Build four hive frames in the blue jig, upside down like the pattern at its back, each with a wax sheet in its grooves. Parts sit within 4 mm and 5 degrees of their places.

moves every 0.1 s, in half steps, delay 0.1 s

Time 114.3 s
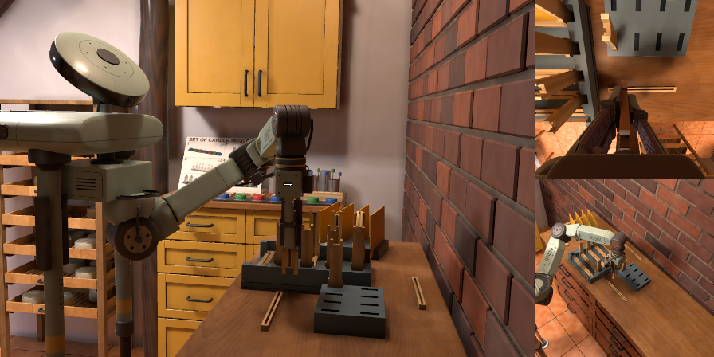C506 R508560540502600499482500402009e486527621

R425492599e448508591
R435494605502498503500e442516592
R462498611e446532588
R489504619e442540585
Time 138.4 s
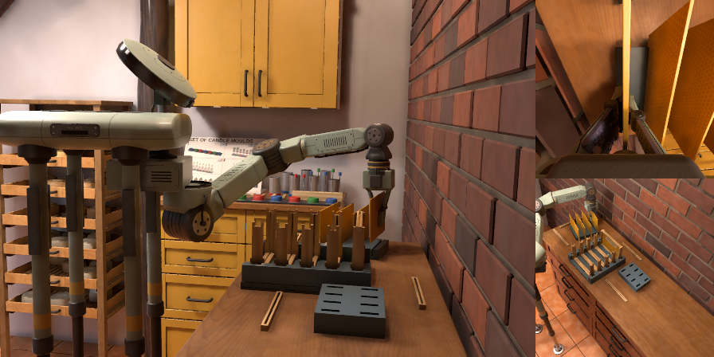C506 R579572651503600498408504539002e499531694

R495488497
R490470489
R480444479502498500500e500488490
R468420469e504486485
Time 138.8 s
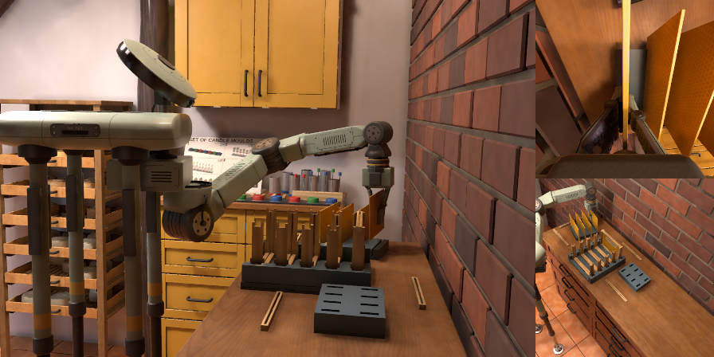C506 R578569650504600498408504539002e499529693

R461408460500496502500e500468476
R457406450500494502500
R453414435500492502500
R448434421501490504500e508474464
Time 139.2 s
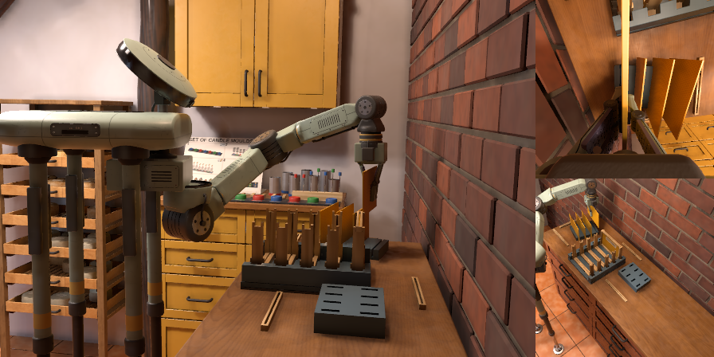C506 R570549641504600499407504536002e498522689

R446454408501488504500e522492464
R445478400501488504500e527500465
R444494394500488502500e526500463
R444502394498490502500e526500461
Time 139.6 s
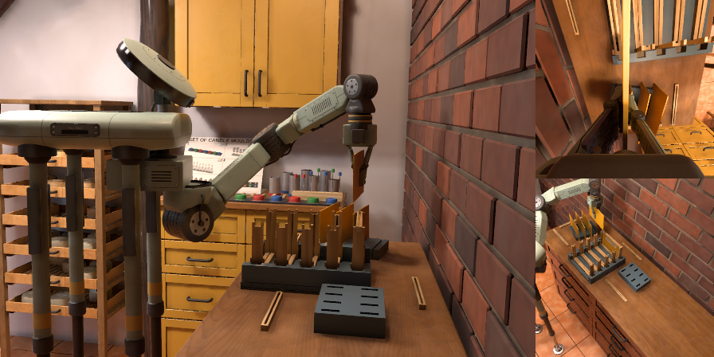C506 R558539622502600500404502528002e501518681

R446508395498490502500e527502457
R447512397498490502500e529502453
R452518409498492502500e525502455
R464526431498492502500e517502469
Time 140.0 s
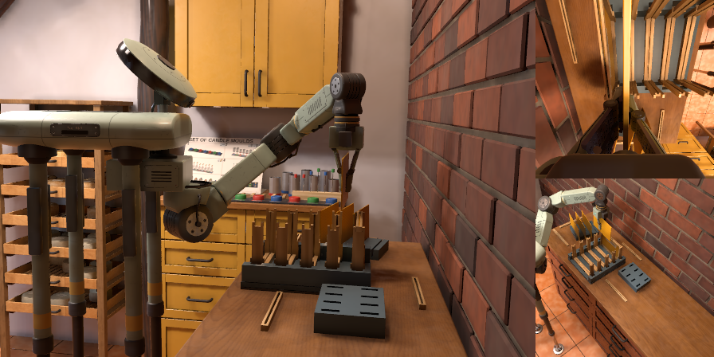C506 R546540599501600500402501520002e507518671

R477530457e512504484
R491530483e508508499
R499520496e505510505
R500510500
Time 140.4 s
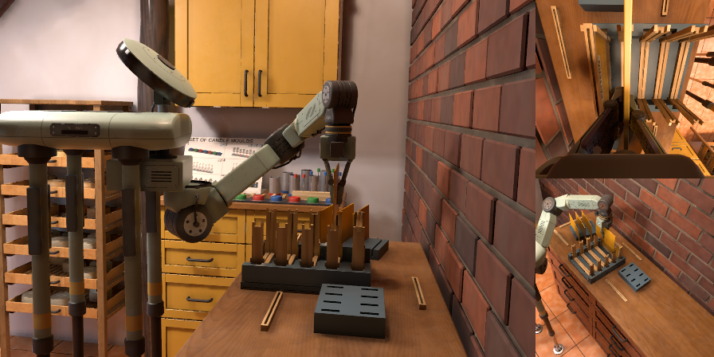C506 R540546588500600500401500517002e510519666

hold
hold
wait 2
R500502500
R500504500
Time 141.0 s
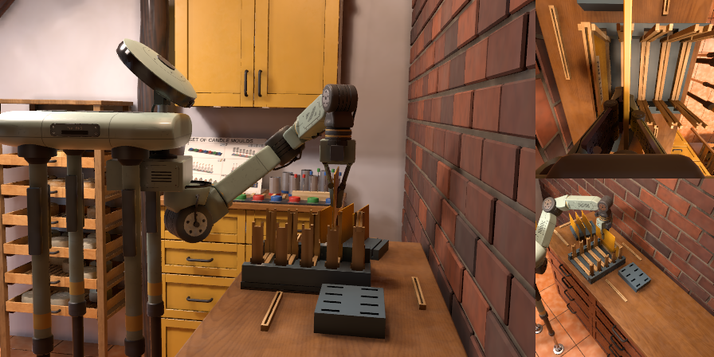C506 R540547588500600500401500517002e510520667

R500506502
R500508502
R500508500
R500508500
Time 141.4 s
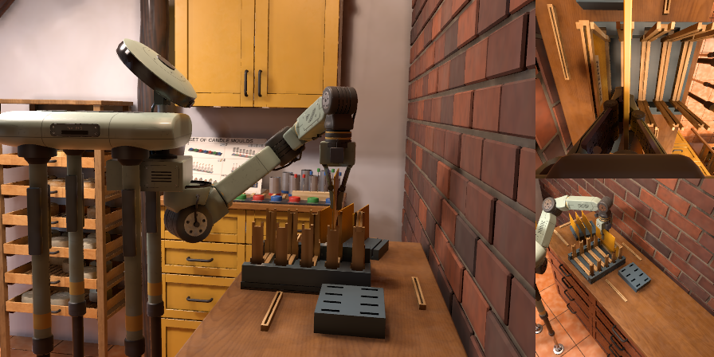C506 R540549588500600500401500517002e510520668

R500508500
R500506500
hold
hold
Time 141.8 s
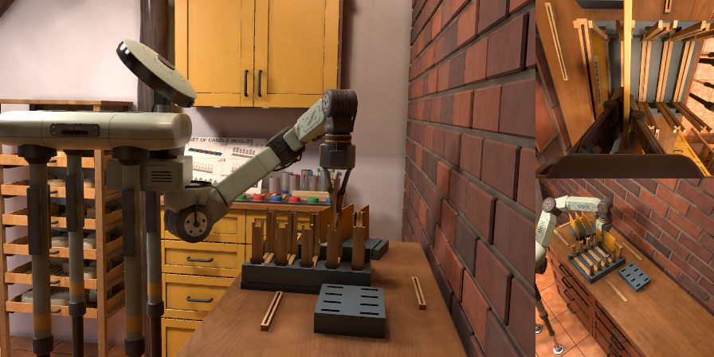C506 R540550588500600500401500517002e510521668

R500500500
hold
R500512500
R500532500
R500550500
R500562500
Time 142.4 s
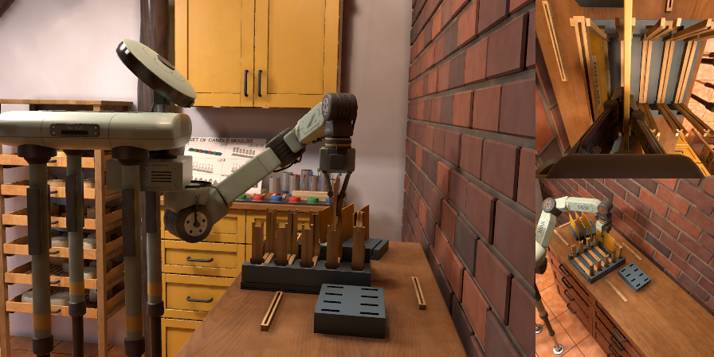C506 R540554588500600500401500517002e511522669

R500568500
R500570500e514532514
R500562500
R500552500
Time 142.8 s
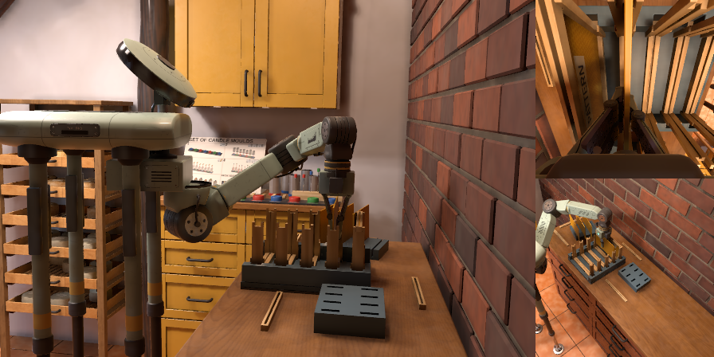C506 R540568588500600500401500517002e513528672

R500536500
R498524500
R500514500
hold
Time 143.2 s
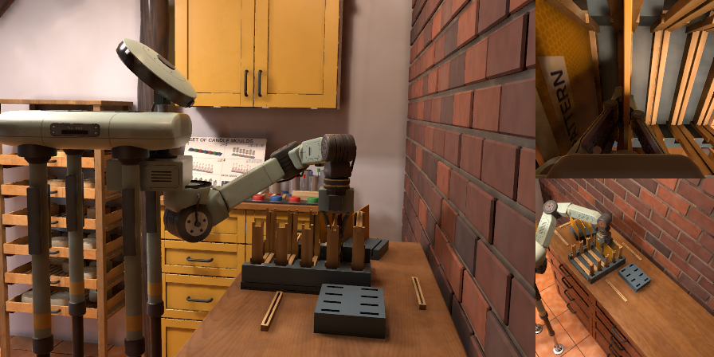C506 R540577588500600500401500517002e514531674

hold
R500500500500500502513
hold
hold
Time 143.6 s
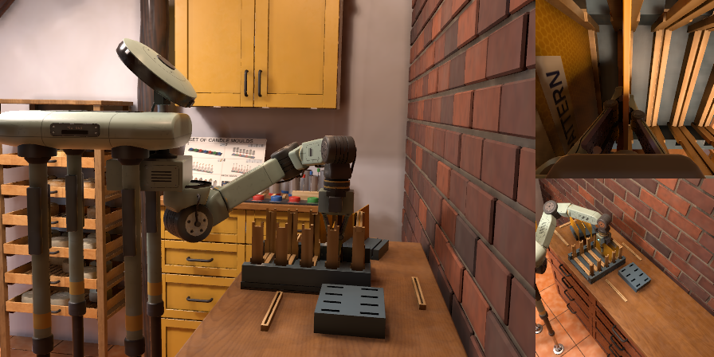C506 R540578588500600500401500517003e515532674

hold
hold
hold
R500496502
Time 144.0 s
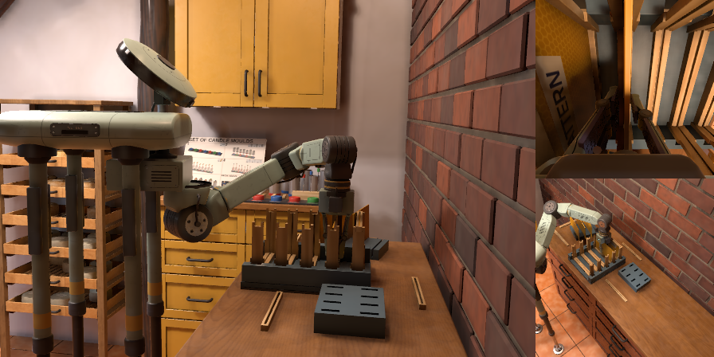C506 R540578588499600500401499517019e515532674

R499474504
R499448508
R503416520500502498500e484472501
R508394535e478468504
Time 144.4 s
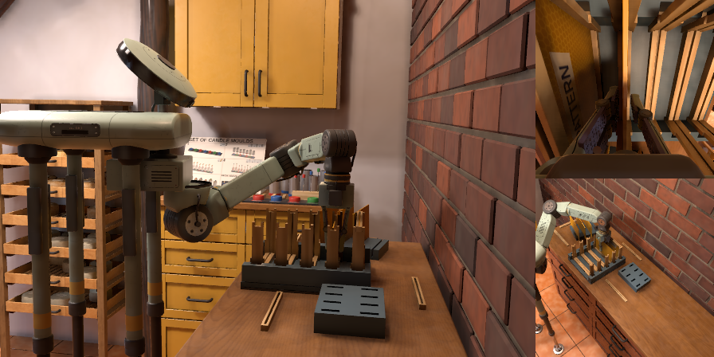C506 R540572589499600500401499517019e513529674

R519392556500506500500
R533408576500510500500
R544442596502512498500
R549476610502512498500
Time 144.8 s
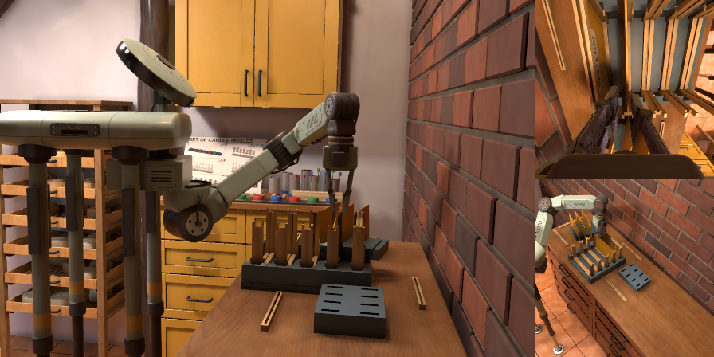C506 R544550601500600499402500521019e508524677

R550506617500512498500e482536560
R548524618500512498500e483544559
R548532620502512498500e473532557
R548530616502512498500e461512549
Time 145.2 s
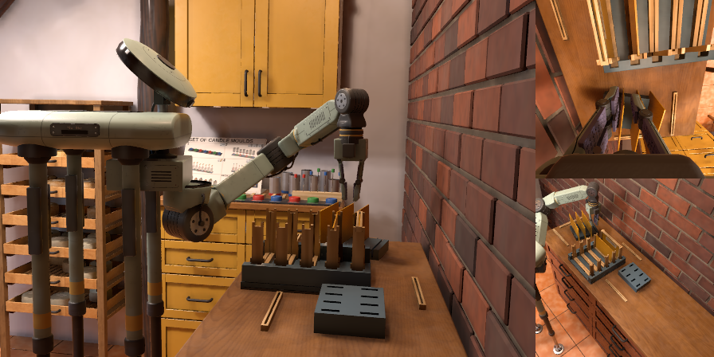C506 R555549626502600498405502530019e503530689

R544526608502510498500
R541524599502508498500
R532520574500506498500
R520512545
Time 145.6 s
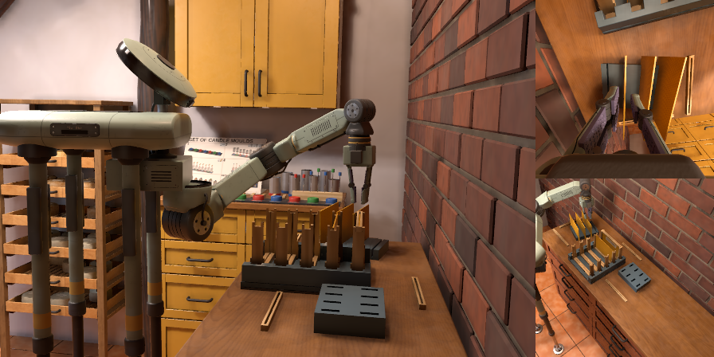C506 R565555650503600498408503538019e497534698

R508506521
R501502506502500500500
hold
hold
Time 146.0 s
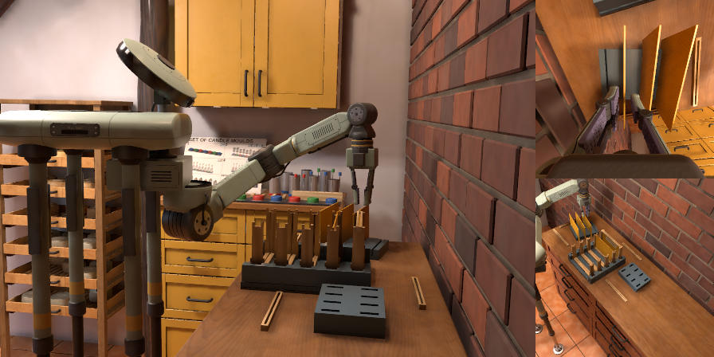C506 R567557657503600498408504539019e496536700

R502522498
R504548497e490508512
R504570499e485508517
R502578500
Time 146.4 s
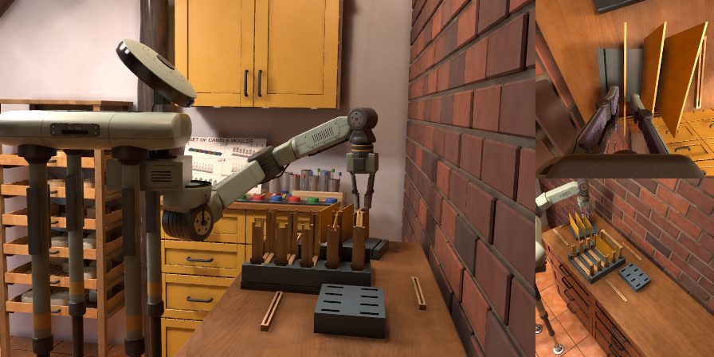C506 R568562656503600499408503539019e495537701

R502576498
R504568499
R502550500
R500530500
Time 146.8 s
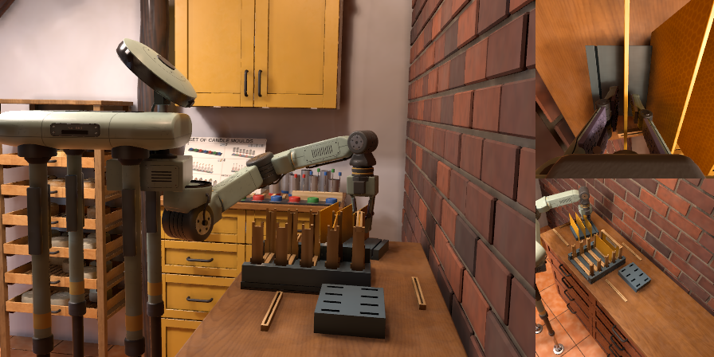C506 R568579656503600499408503539019e494542705

R500514500
hold
hold
R500500500500500500481
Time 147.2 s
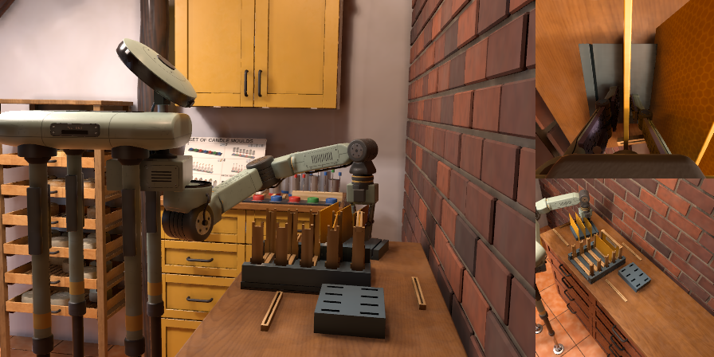C506 R568583656503600499408503539019e494544706

hold
hold
hold
hold
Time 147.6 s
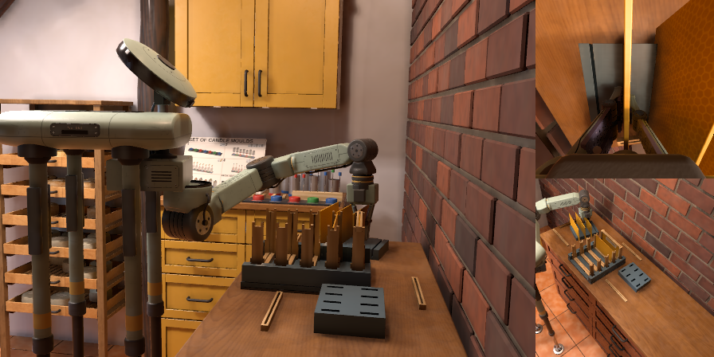C506 R568583656503600499408503539003e494544706

hold
hold
hold
R500496500
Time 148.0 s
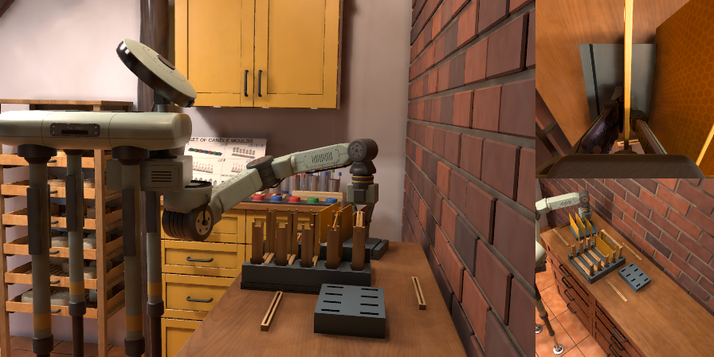C506 R568583656503600499408503539002e494544706

R498480500
R498462500
R498452500
R498450500
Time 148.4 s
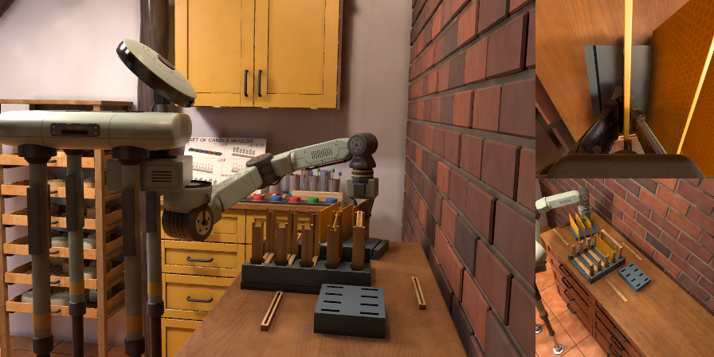C506 R568577656503600499408503539002e494542705

R498468498
R500490500
hold
hold
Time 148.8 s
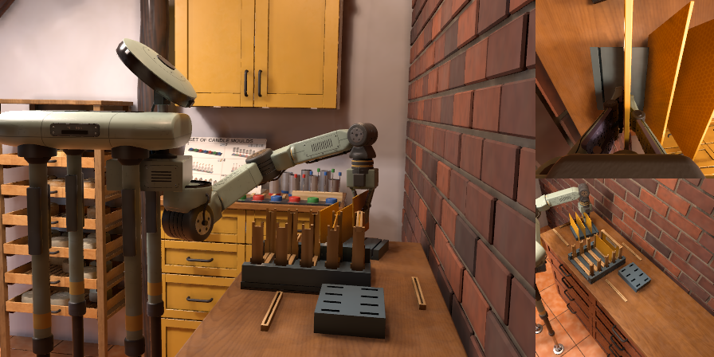C506 R568572656503600499408503539002e494539704

R494490491500512500500
R490478477500526500500
R486468462500540500500
R480462453500552500500
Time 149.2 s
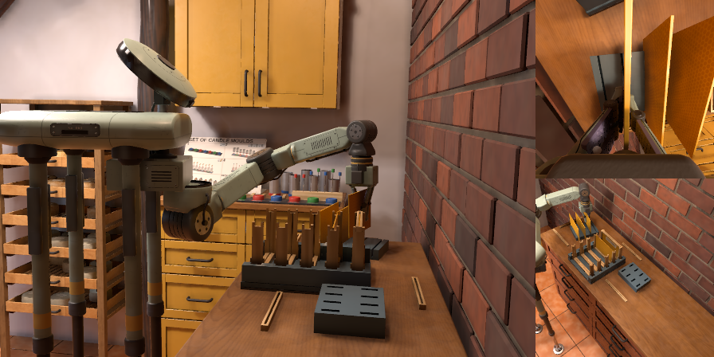C506 R566568653503600498414504551002e495538703

R477458449500560502500
R477454447500562502500
R477456445500562500500e528492471
R475458445502562500500e517480471
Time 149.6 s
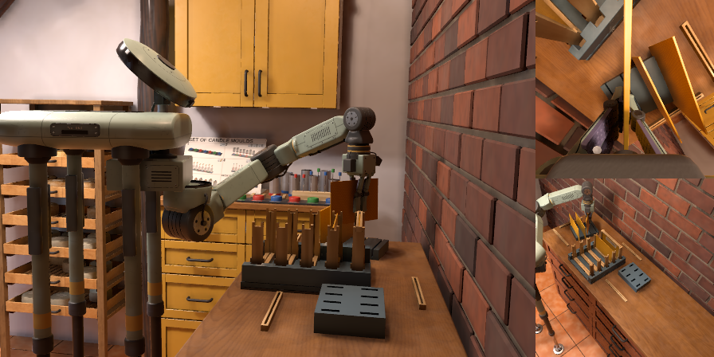C506 R561559641502600498445503584002e498535698

R473460448502562502500e507466470
R473458446500562502500e509472470
R470460444498562500500
R467464445500562500500e515484469
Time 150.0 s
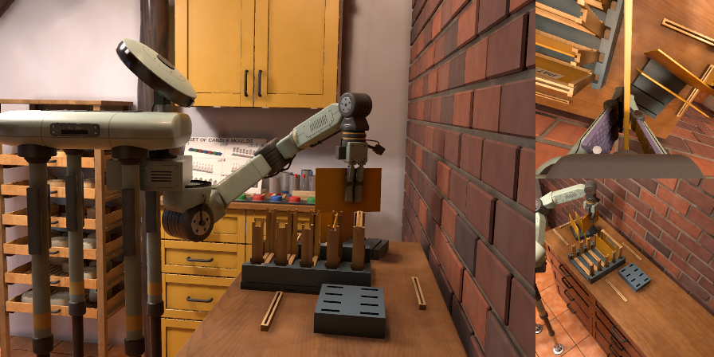C506 R555550629500600498491502600002e502530691

R462470443500560500500e509478470
R460474442500560500500e507476470
R458478442502562500500e507478470
R458484444502562502500e509484470
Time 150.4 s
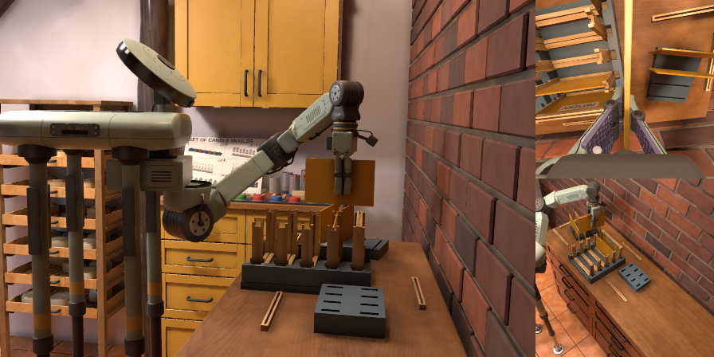C506 R547543616500600499538501593002e504526685

R461490446500562502500e512490472
R461492446498562500500e514492473
R463494447500562500500e514494473
R463496449500564500500e515496469
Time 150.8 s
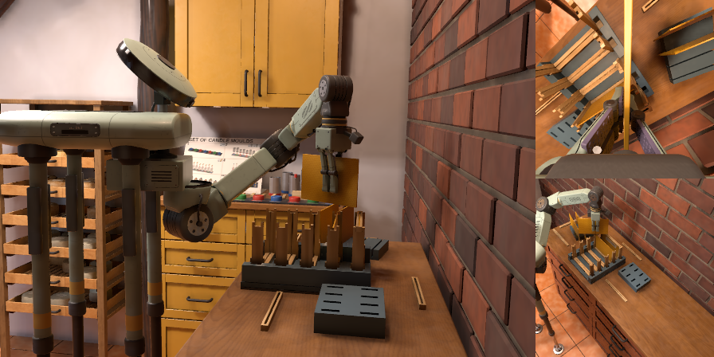C506 R538541604500600499576501565002e506523678

R466500451500562500500e517500469
R467502451500562500500e519502466
R467504451500562500500e521506466
R468508453500562500500e523510466
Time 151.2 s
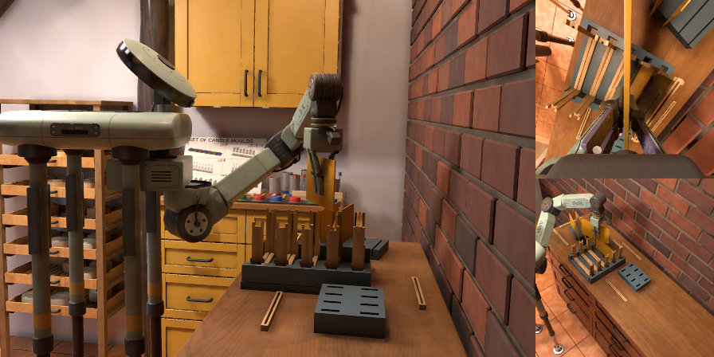C506 R530541593500600501598500522002e510522671

R475514460498552500500e522514472
R481520469498542500500
R489524484500524500500
R495524495500508500500
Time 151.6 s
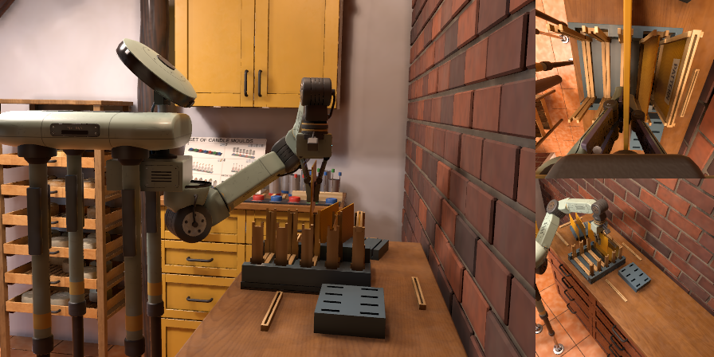C506 R525544585500600500599500485002e515525665

R498516498
hold
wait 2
R500500500
R500502500
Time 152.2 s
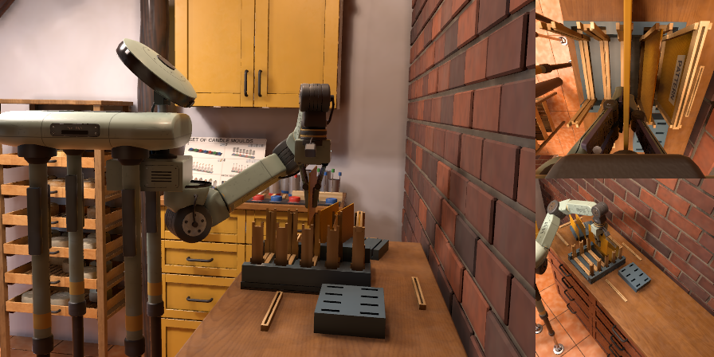C506 R525547585500600500599500484002e516527665

R500506500502500500500
R500508500
R500508500
R500510500
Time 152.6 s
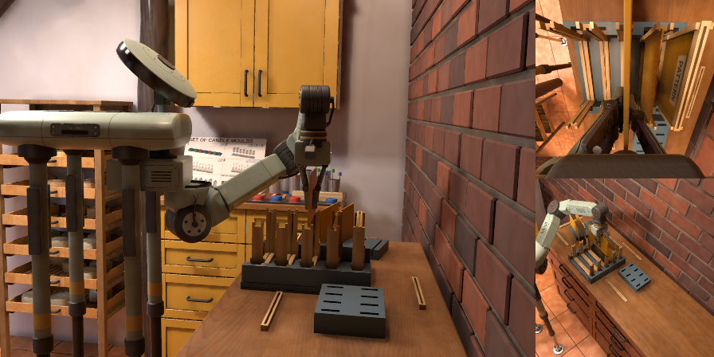C506 R525548585500600501599500484002e516527665

R500510500
R500510500
R500508500
hold
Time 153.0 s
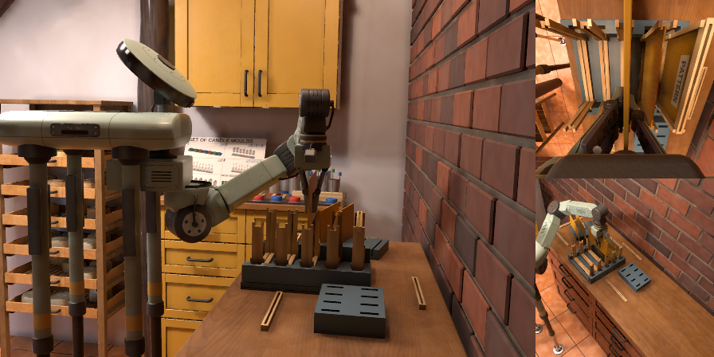C506 R525551585500600501599500484002e516528665

hold
hold
R500520500
R500542500
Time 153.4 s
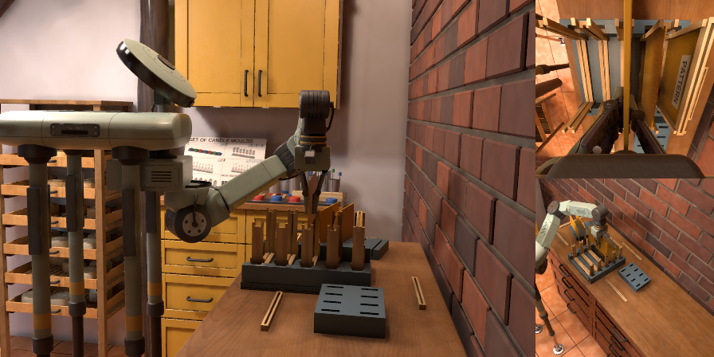C506 R525552585500600501599500484002e517528665

R500560500
R500566500500500498500
R500570500
R500566500
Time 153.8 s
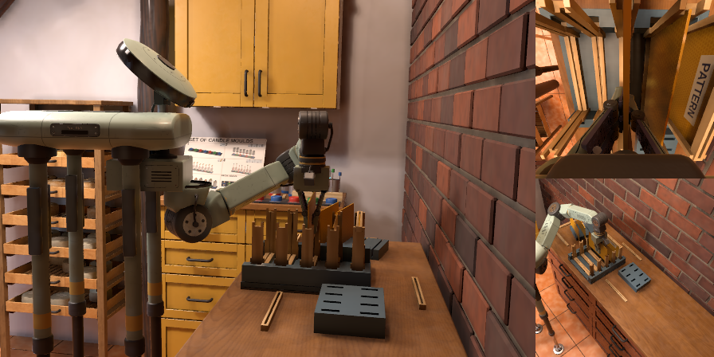C506 R525565585501600501599499484002e518534668

R500556500
R500544500
R500530500
R500520502
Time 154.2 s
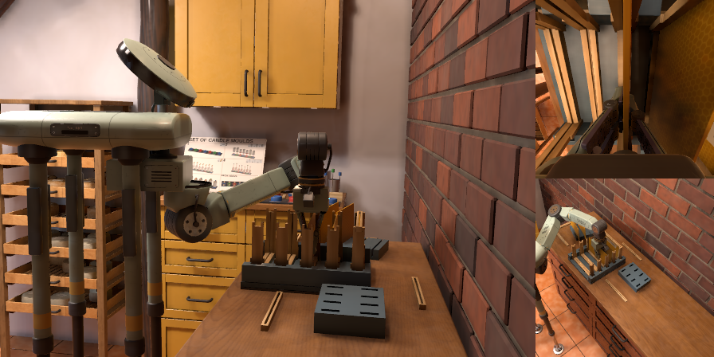C506 R525577584501600501599499483002e520540671

hold
R500506500
hold
hold
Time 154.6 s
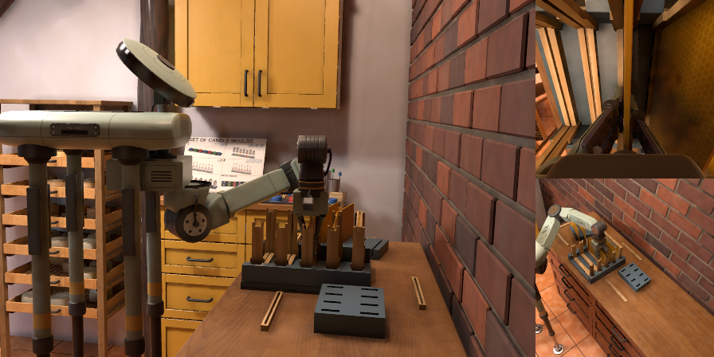C506 R525578585501600500599499484002e520541672

hold
R500500500500500500500
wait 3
R500500500500500500513
hold
hold
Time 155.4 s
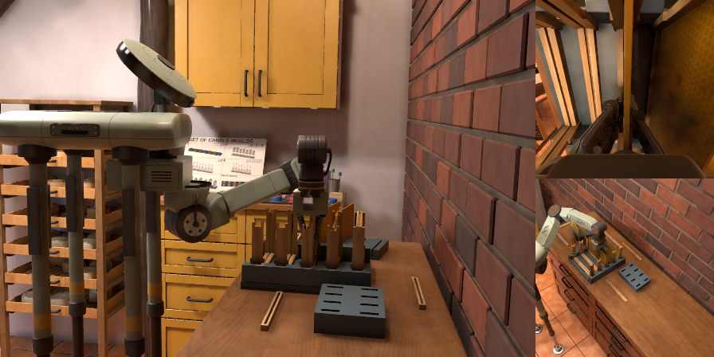C506 R525578585501600500599499484005e520541672

hold
hold
hold
R500494502
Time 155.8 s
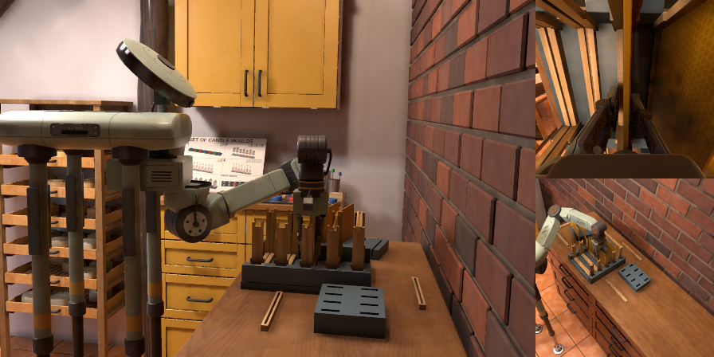C506 R525578585501600500599499484019e520541672

R501478508
R503454518502502500500
R505426530
R507408543500504500500
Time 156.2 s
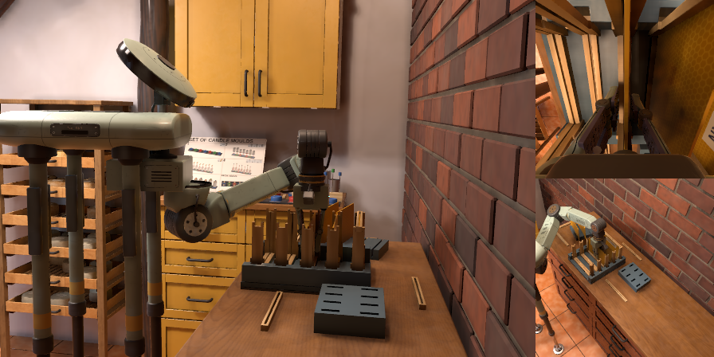C506 R525573587501600501599499483019e519539672

R511406557500506500500e468466530
R518416570500508500500e454458540
R524432585500510500500e452472553
R532454598500510498500e449486561
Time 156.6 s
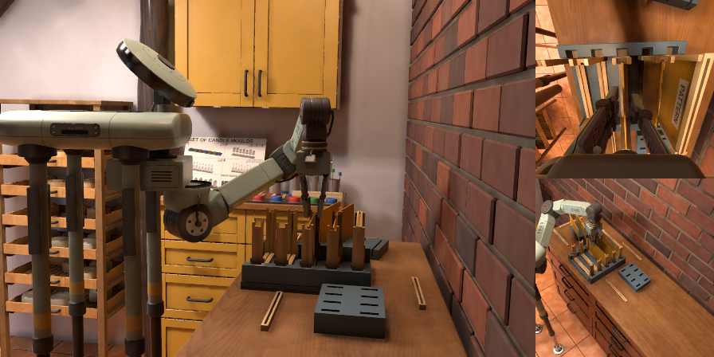C506 R528553599501600500598499479019e512531679

R543486600500510498500e450498563
R550506603502512500500e453508560
R553518603502512500500e459518556
R555522598500510498500e458514550
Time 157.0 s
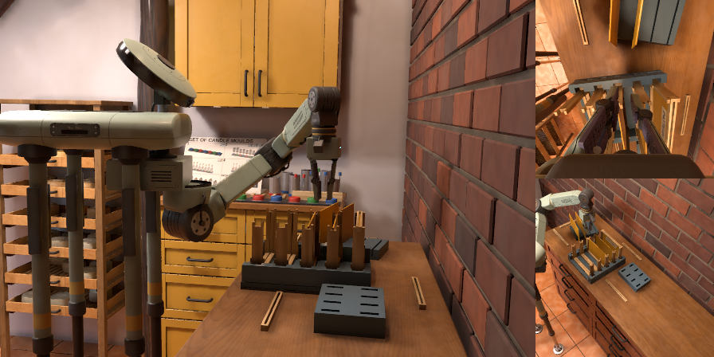C506 R537548621502600499596498470019e501530693

R555526600500510498500e455508544
R551526599502510498500e449496537
R545524588502508498500e460500529
R534520571e479510522
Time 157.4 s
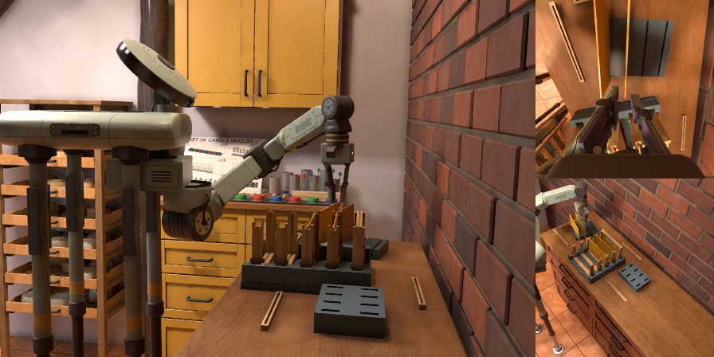C506 R548553643503600498593497463019e491532702

R523518551
R513512530
R506506511
R502500502
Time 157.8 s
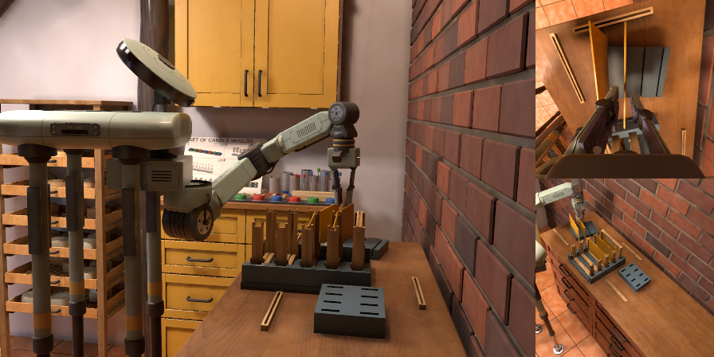C506 R554557655503600498592497461019e488535706

R502500500500502500500
R500500500
hold
hold
